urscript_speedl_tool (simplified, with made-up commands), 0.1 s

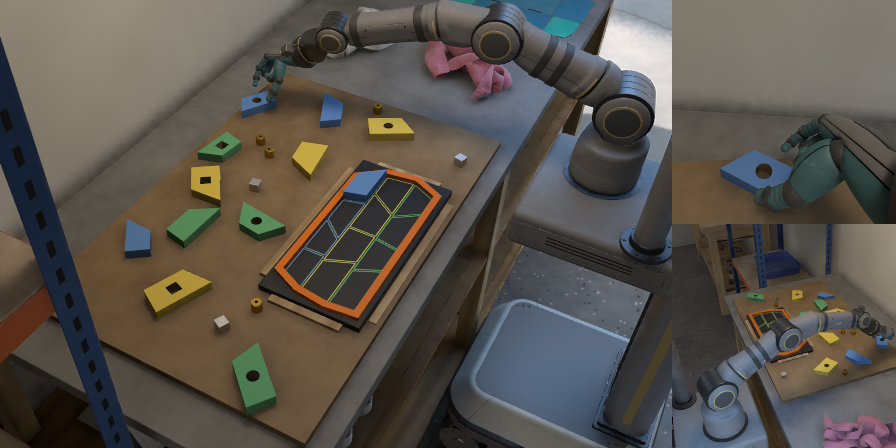R -143 903 1357, -45 85 -27, -51 0 86, 33, tips 13 8 105, 13 71 105, 5 37 62. Base. Camera 1798, 1 69 73, 100 -1 0

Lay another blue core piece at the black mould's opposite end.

speedl(in_tool([0.000, 0.001, 0.054, 0.00, 0.00, 0.00]), a=5)
rq_move(151)
set_thumb([0.000, 0.000, 0.000])
set_index([0.000, 0.000, 0.000])
set_middle([0.000, 0.000, 0.000])
set_base([0.000, 0.000, 0.00])
